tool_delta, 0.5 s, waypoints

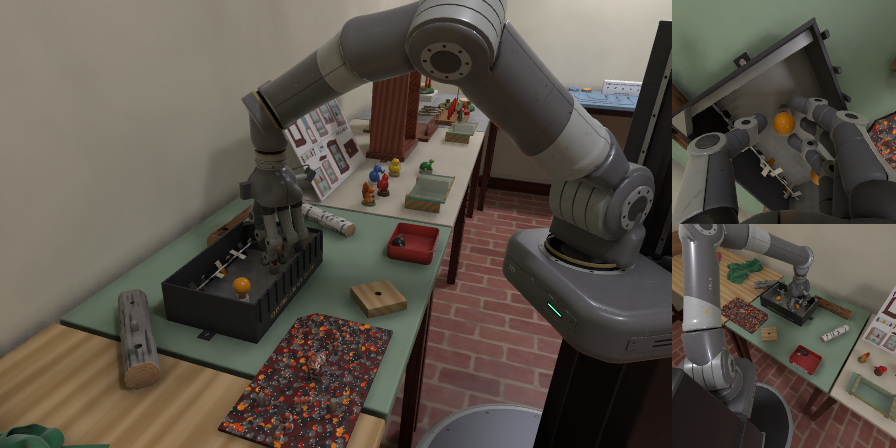R -116 467 875, 0 100 0, 61 0 -79, 44, tips 0 -35 176, 30 16 178, 0 32 178, -30 17 178. Base. Camera 528, 1 43 90, 100 -2 0

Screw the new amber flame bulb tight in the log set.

R500501500500501395499t500501500i500501500m500500500r500499500
